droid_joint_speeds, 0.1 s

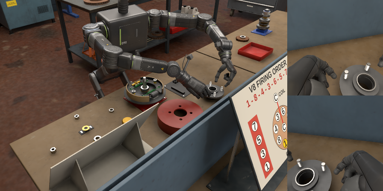R joints 96 10 -101 64 81 -30 70, 658 107 880, -6 60 -79, 100 10 0, 31, tips 15 15 124, 15 78 125, 6 44 74, -10 40 66, -22 39 60. L joints 89 56 -89 81 98 -34 37, 645 255 881, 6 -61 -79, -99 -10 0, 31, tips 15 -15 124, 15 -78 126, 6 -43 74, -10 -40 66, -22 -39 60. Torso joints 214. Base. Camera 1394 -738 1639, -69 44 -58, 55 83 -3

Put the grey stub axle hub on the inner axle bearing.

[-0.13, -0.04, -0.02, -0.08, -0.08, 0.10, -0.01, 0.68, 0.000, 0.000, 0.000, 0.000, 0.000, 0.000, 0.000, 0.000, 0.000, 0.000, 0.000, 0.000, 0.000, 0.000, 0.000, -0.16, -0.04, -0.03, -0.02, -0.07, 0.17, 0.01, 0.68, 0.000, 0.000, 0.000, 0.000, 0.000, 0.000, 0.000, 0.000, 0.000, 0.000, 0.000, 0.000, 0.000, 0.000, 0.000, 0.000, 0.000, 0.000, 0.00]
